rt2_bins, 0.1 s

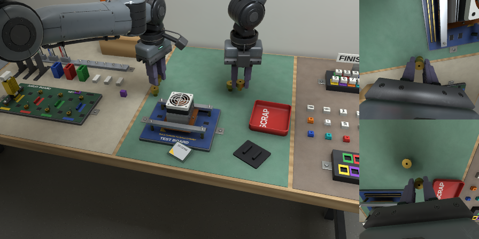R 419 -134 64, 0 0 -100, 18 -98 0, 23. L 388 103 68, 0 1 -100, -93 37 0, 23. Base. Camera -335 -205 608, 70 24 -67, 28 -96 -6

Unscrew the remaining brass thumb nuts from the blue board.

0 135 123 122 128 128 108 254 140 130 121 129 128 97 254 128 128 128
